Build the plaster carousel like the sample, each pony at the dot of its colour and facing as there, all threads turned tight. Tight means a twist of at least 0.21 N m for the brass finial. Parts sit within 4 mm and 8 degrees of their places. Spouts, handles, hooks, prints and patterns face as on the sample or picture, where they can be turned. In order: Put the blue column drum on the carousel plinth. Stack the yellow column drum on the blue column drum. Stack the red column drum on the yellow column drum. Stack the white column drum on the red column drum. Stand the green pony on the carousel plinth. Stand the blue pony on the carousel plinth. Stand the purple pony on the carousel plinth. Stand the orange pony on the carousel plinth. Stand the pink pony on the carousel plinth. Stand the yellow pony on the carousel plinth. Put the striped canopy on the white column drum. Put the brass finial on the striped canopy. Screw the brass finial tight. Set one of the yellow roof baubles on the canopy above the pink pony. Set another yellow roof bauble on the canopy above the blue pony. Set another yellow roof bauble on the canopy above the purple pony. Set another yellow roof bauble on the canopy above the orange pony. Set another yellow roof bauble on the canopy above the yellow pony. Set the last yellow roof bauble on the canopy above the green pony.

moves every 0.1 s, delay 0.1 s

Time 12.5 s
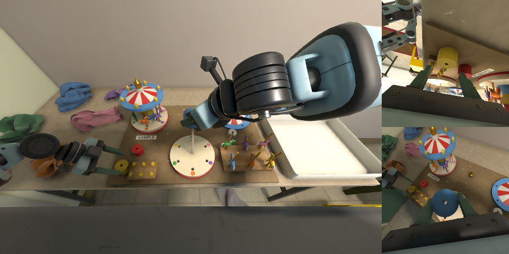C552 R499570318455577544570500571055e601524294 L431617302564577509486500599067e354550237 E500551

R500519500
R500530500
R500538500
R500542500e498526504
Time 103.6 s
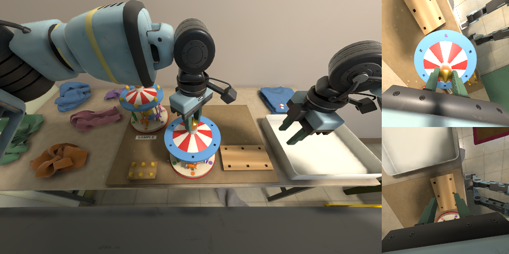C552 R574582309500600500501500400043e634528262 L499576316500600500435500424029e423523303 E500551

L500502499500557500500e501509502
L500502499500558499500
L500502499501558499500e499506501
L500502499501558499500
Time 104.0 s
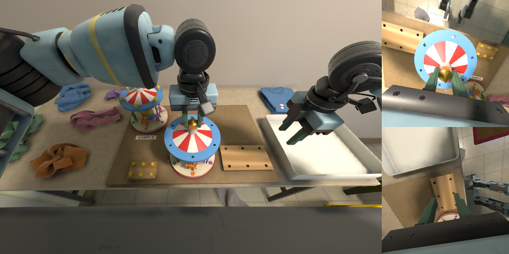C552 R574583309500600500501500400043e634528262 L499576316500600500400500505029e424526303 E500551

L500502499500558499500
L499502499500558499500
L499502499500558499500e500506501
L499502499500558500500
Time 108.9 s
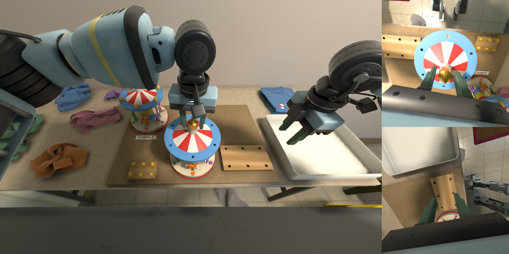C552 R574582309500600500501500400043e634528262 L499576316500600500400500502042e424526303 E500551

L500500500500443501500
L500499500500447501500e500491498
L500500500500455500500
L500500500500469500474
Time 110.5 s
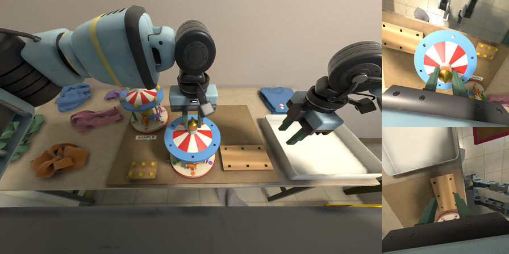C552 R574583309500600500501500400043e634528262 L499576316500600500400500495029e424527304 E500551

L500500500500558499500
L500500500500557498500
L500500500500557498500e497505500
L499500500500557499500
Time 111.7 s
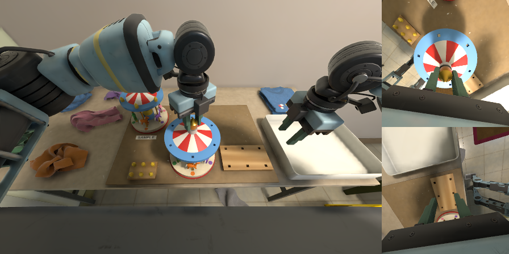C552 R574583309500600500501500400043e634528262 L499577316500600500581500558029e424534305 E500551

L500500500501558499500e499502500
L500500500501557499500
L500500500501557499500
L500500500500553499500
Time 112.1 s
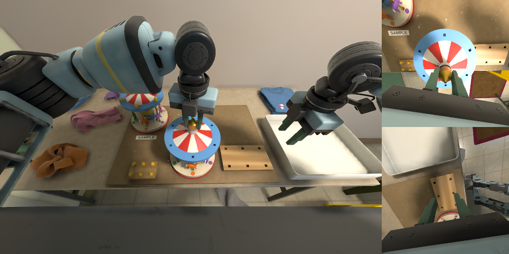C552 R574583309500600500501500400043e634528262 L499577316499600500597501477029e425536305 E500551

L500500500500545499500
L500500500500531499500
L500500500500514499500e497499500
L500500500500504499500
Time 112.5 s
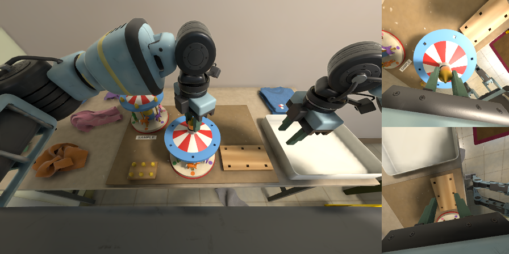C552 R574583309500600500501500400043e634528262 L499577316499600500555501416029e425538305 E500551

hold
hold
L500500500500499499513
hold
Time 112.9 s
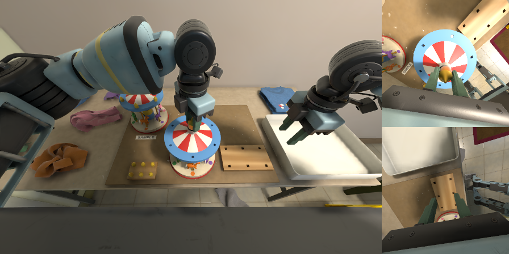C552 R574582309500600500501500400043e634528262 L499576315499600500552501415029e425536305 E500551

hold
hold
L500500500500492500500
L500500500499477500500
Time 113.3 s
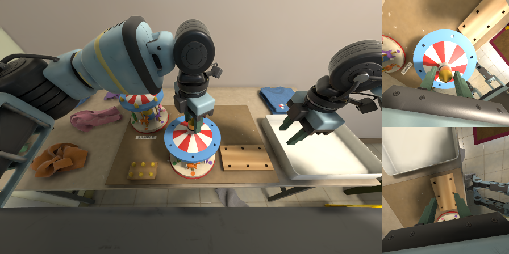C552 R574582309500600500501500400043e634528262 L499576316500600500553500415042e425537305 E500551

L500500500499462500500
L500500500500451501500e498494499
L500500500500445501500
L500500500500443500500
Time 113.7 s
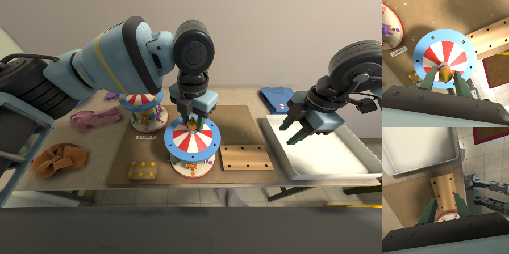C552 R574582309500600500501500400043e634528262 L499576316500600500588500452042e425536305 E500551

L500501500499443500500
L500500500499443500500e501496500
L500500500499443501500
L500500500500443501500
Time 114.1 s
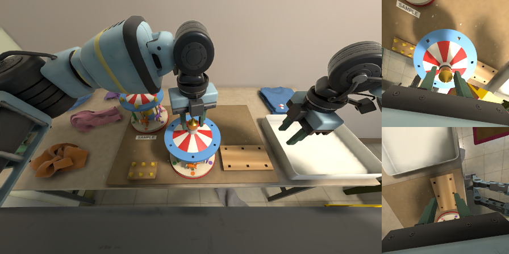C552 R574583309500600500501500400043e634528262 L499577316500600500597500524042e424535305 E500551

L500500500500443501500e499493499
L500500500500443500500
L500499500499443500500
L500500500499443500500e498494499
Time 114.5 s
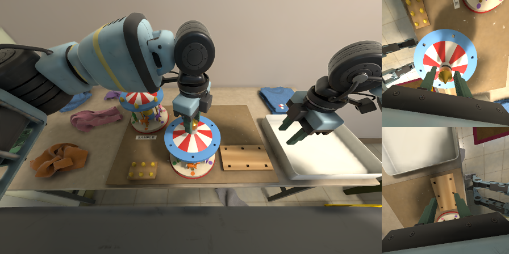C552 R574583309500600500501500400043e634528262 L499577316500600501537499593042e424533304 E500551

L500500500499442501500
L500500500500442501500
L500500500500443500500
L500500500500443500500e499493499
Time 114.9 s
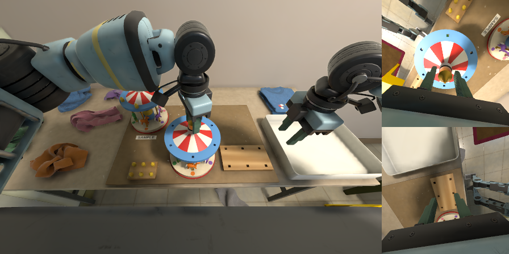C552 R574583309500600500501500400043e634528262 L499577316500600500453500589042e424530304 E500551

L500500500499443500500
L500500500499443500500
L500500500499443501500e499491498
L500500500500443501500
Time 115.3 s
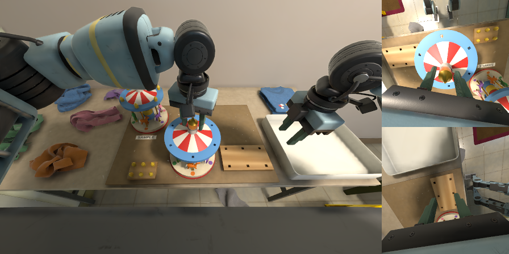C552 R574582309500600500501500400043e634528262 L499576316500600500403500524042e424528304 E500551

L500499500500443500500
L500501499499443500500
L500500500500447500500e499491498
L500500500500455501500
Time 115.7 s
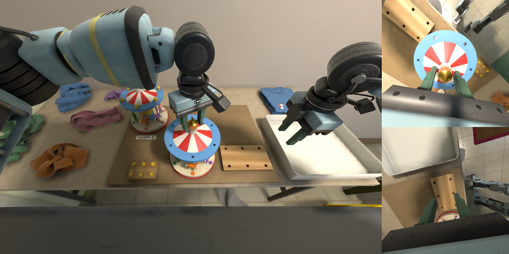C552 R574583309500600500501500400043e634528262 L499577316500600500418500442042e424525303 E500551

L500500500500469500474
L500500500500485500500
hold
hold
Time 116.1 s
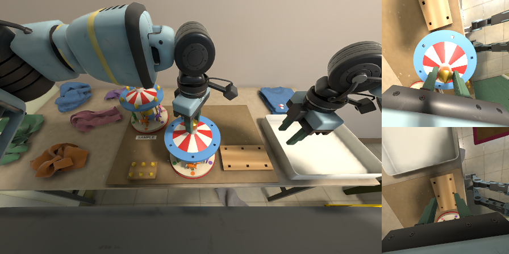C552 R574583309500600500501500400043e634528262 L499577316500600500454500411030e424523303 E500551

hold
hold
L500500500500509500500
L500500500500524500500
L500500500500538500500
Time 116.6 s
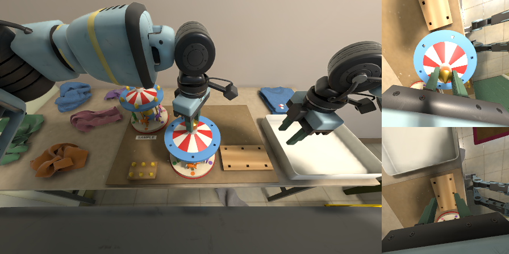C552 R574583309500600500501500400043e634528262 L499577316500600500453500412029e424523303 E500551

L500500500500549500500e498506501
L500500500500555499500
L500500500500557499500
L500500500500557499500e499506501
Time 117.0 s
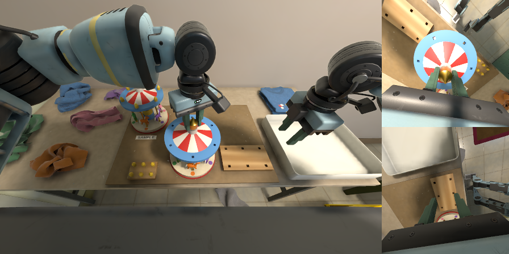C552 R574583309500600500501500400043e634528262 L499577316500600500407500465029e424526303 E500551

L500500500501557499500
L500500500501557499500
L500500500500558499500
L500500500500558499500e500506501
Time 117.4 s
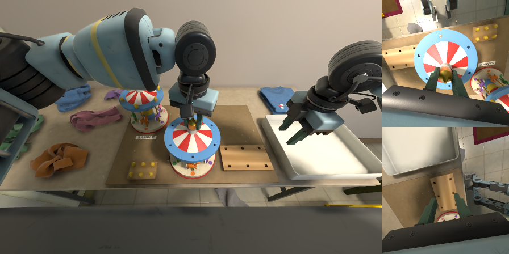C552 R574582309500600500501500400043e634528262 L499577316499600501407499537029e424529304 E500551

L500500500500557499500
L500500500499557499500
L500500500499557499500e499503500
L500500500500557499500
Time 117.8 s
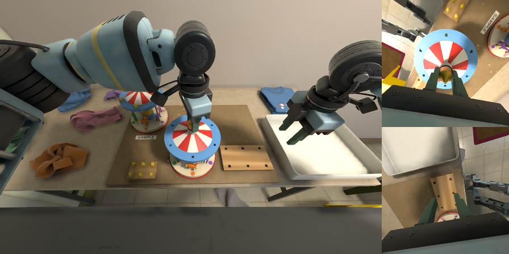C552 R574582309500600500501500400043e634528262 L499576316500600501477499597029e424532304 E500551

L499500500500557500500
L499500500500558500500
L500500500501558500500e499503500
L500500500501557499500
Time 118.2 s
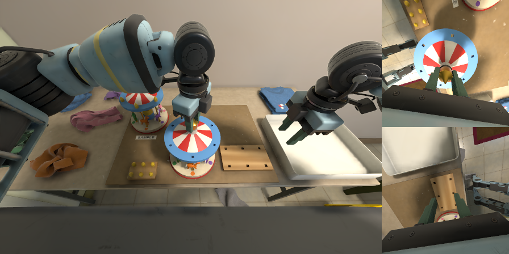C552 R574583309500600500501500400043e634528262 L499577316500600500559500581029e424534305 E500551

L500500500501557499500
L500500500501557499500
L500500500501557499500e498502500
L500500500500558499500
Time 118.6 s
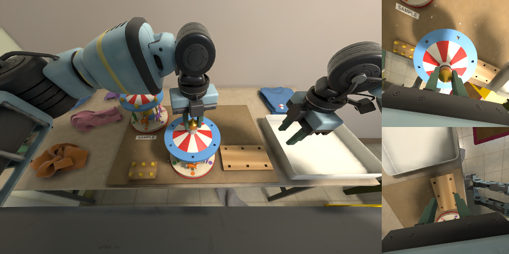C552 R574583309500600500501500400043e634528262 L499577316499600500600501509029e425536305 E500551

L500500500500558499500
L500500500500553499500
L500500500500545499500e498502500
L500500500499531499500
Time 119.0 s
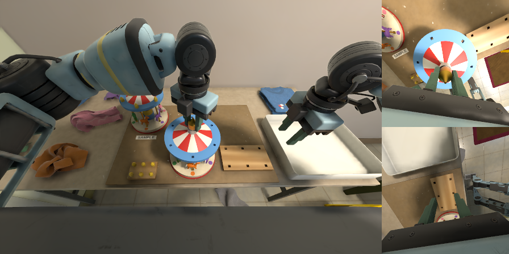C552 R574583309500600500501500400043e634528262 L499577316499600501574501433029e425537305 E500551

L500500500499514499500
hold
hold
L500500500499500499513
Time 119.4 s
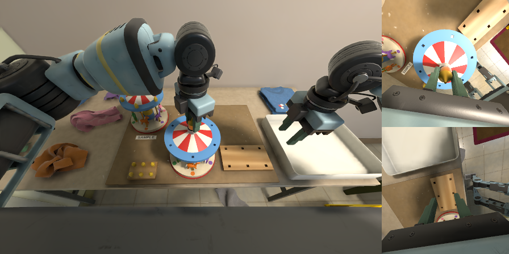C552 R574582309500600500501500400043e634528262 L499577316500600501552501415029e425537305 E500551

hold
hold
hold
L500500500500497500500
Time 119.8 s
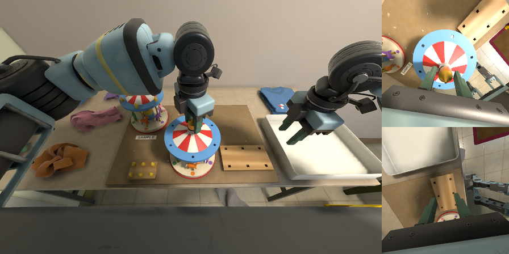C552 R574582309500600500501500400043e634528262 L499577316500600500552500415042e425537305 E500551

L500500500500485501500
L500500500500470501500
L500500500500456500500e500497500
L500500500500447500500
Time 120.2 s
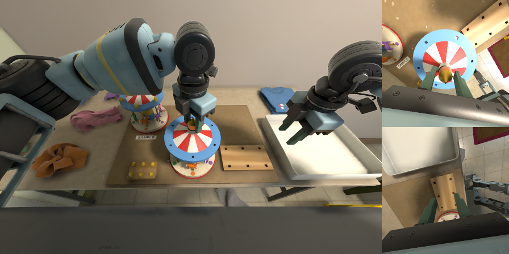C552 R574582309500600500501500400043e634528262 L499577316500600500565500424042e425537305 E500551

L499500500499443500500e498494499
L500500500499443500500
L500499500500443501500
L500501499499443501500
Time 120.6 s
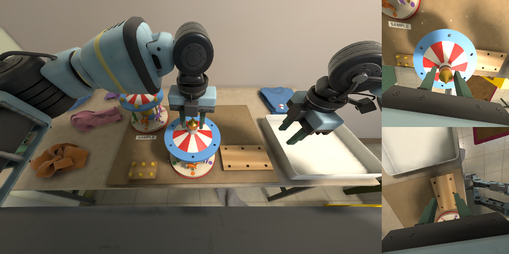C552 R574583309500600500501500400043e634528262 L499577316501600500600499502042e424535305 E500551

L500500500499443500500e500495500
L500500500499443500500
L500500500500442501500
L500500500500442501500
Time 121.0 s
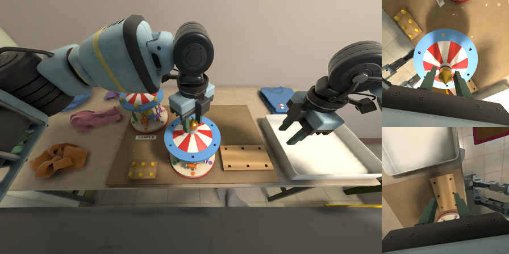C552 R574582309500600500501500400043e634528262 L499577316500600500564500577042e424534304 E500551

L500500500499443501500e500494499
L500500500499443500500
L500500500500443500500
L500501500500443501500e498493499
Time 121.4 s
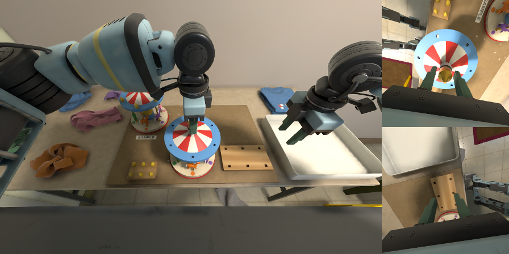C552 R574583309500600500501500400043e634528262 L499577316500600500484500599042e424532304 E500551

L500499500500443501500
L500500500499443500500
L500500500499443500500
L500500500499442500500e501493499
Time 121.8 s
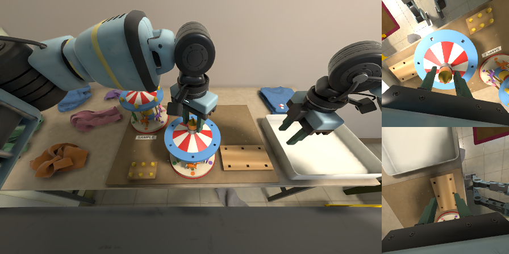C552 R574583309500600500501500400043e634528262 L499577316500600500421499562042e424529304 E500551

L500500500500442501500
L500500500500443501500
L500500500500443500500e498491498
L500500500500444500500
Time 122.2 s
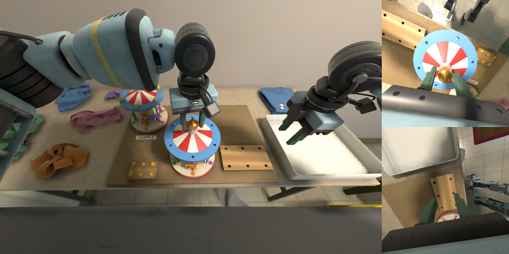C552 R574583309500600500501500400043e634528262 L499577316500600500402500481042e424527304 E500551

L500500500500451500500
L500500500500461500474
L500500500499478500500
L500500500499492500500
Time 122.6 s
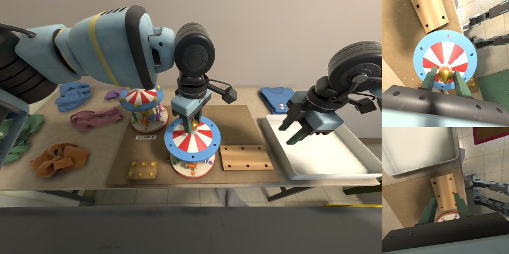C552 R574583309500600500501500400043e634528262 L499577316500600501448500415034e424524303 E500551

L500500500500499500500
L500500500500503500500
L500500500500516500500
L500500500500531500500e499501500
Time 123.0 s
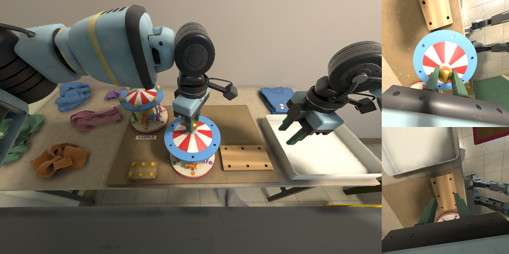C552 R574583309500600500501500400043e634528262 L499577316500600500453500412029e424524303 E500551

L500500500500544500500
L500500500500553499500
L500500500501556499500
L500500500501557499500e499506501
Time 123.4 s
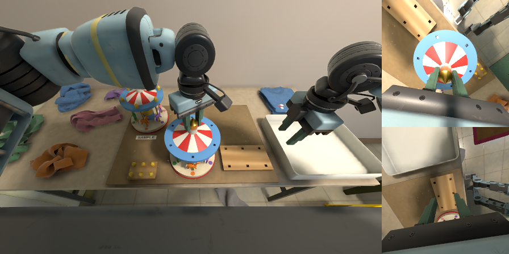C552 R574583309500600500501500400043e634528262 L499577316500600500416500446029e424526303 E500551

L500500500500557499500
L500500500500558499500
L500500500500558499500e500506501
L500500500500557499500
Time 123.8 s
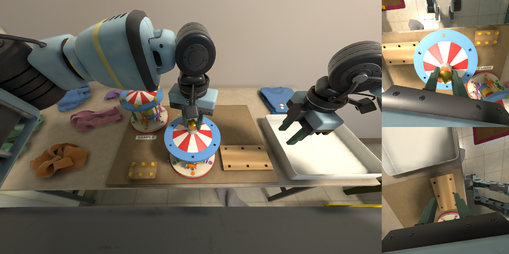C552 R574583309500600500501500400043e634528262 L499577316499600500404499527029e424529304 E500551

L500500500500557498500
L500500500500557498500e497504500
L500500500500557499500
L499500500500557499500
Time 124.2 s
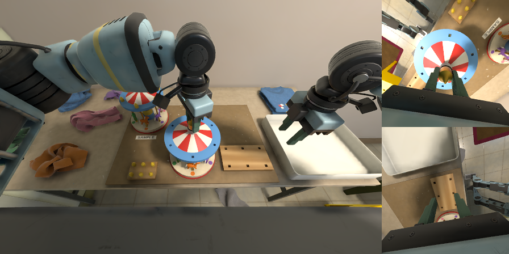C552 R574582309500600500501500400043e634528262 L499577316500600500467500594029e424531304 E500551

L499500500500558499500
L499500500500558499500e499503500
L500500500500557500500
L500500500501557499500
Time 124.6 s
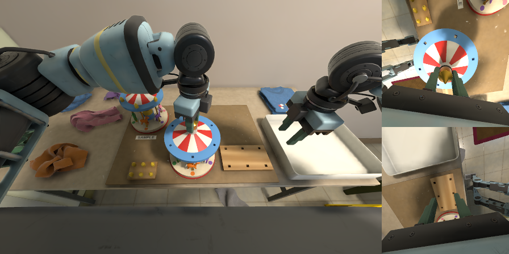C552 R574583309500600500501500400043e634528262 L499577316500600500540500591029e424534304 E500551

L500500500501557499500
L499500500501558499500e498502500
L500500500501558499500
L500500500501557499500
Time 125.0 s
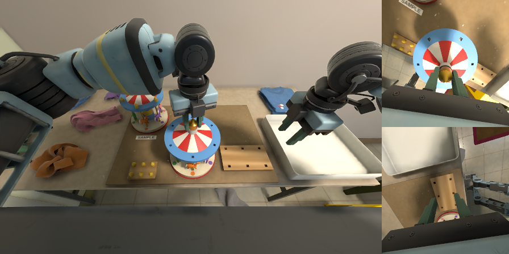C552 R574583309500600500501500400043e634528262 L499577316500600500598500520029e424536305 E500551

L500500500500557499500
L500500500500556499500e499503500
L500500500500549499500
L500500500500539499500
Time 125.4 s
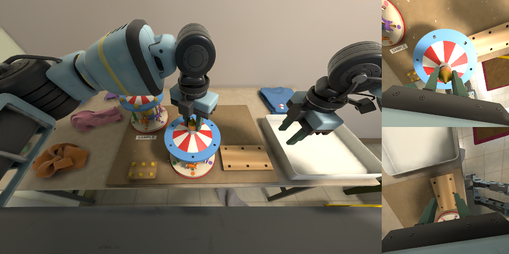C552 R574583309500600500501500400043e634528262 L499577316499600500580501440029e425537305 E500551

L500500500500523499500
hold
hold
hold
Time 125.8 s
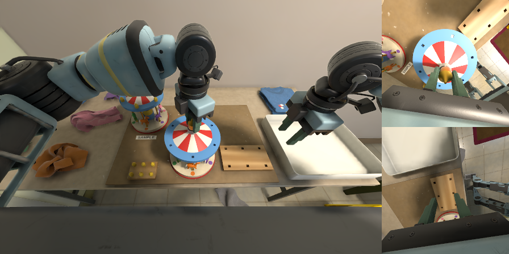C552 R574583309500600500501500400043e634528262 L499578316499600500552501415029e425538305 E500551

L500500500500500499513
hold
hold
hold
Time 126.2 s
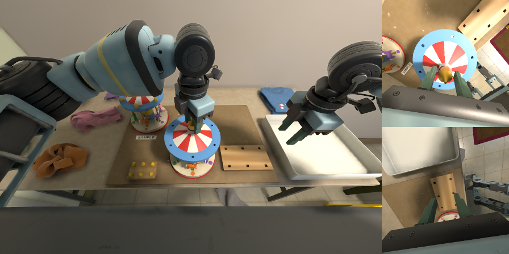C552 R574583309500600500501500400043e634528262 L499578316500600500552501415042e425538305 E500551

L500500500500492500500
L500500500500477500500
L500500500499462500500e499496500
L500500500499451500500
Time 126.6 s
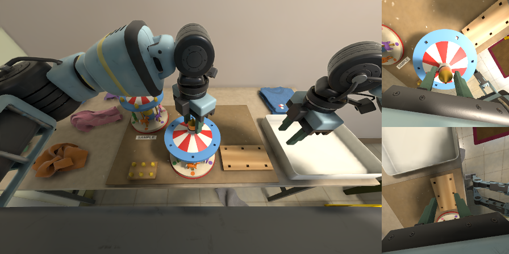C552 R574583309500600500501500400043e634528262 L499578316500600500570500429042e425538305 E500551

L500500500500445501500
L500500500500443501500e498494499
L500500500500443500500
L500500500500442500500
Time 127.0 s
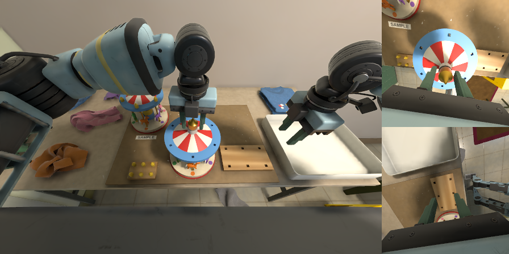C552 R574582309500600500501500400043e634528262 L499577316500600500600500502042e424536305 E500551

L500501500499442501500
L500500500499443501500e500496500
L500500500499443500500
L500500500500443500500
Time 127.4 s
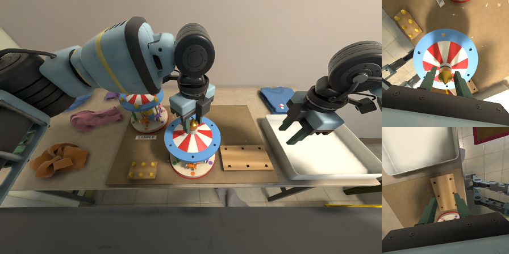C552 R574582309500600500501500400043e634528261 L499577315500600500564500577042e424534304 E500551

L500499500500443501500e500493499
L500500500500443501500
L500501500499443500500
L500501500499443500500e498494499
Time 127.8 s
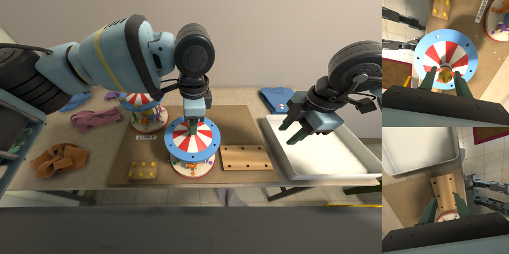C552 R574582309500600500501500400043e634528262 L499577316500600500495499600042e424532304 E500551

L500500500500442500500
L500499500500442501500
L500500500499443500500
L500500500499443500500e499494499
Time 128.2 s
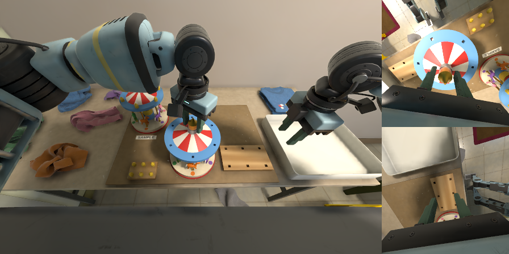C552 R574583309500600500501500400043e634528262 L499578316500600500415500553042e424530304 E500551

L500500500500443500500
L500500500500443501500
L500500500499443501500e501493499
L500500500499443500500
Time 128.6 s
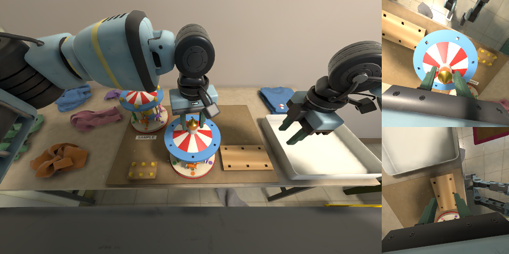C552 R574583309500600500501500400043e634528262 L499578316500600500404500471042e424528304 E500551

L500500500500447500500
L500501500500455500500e499492498
L500500500500469500474
L500499500500486500500
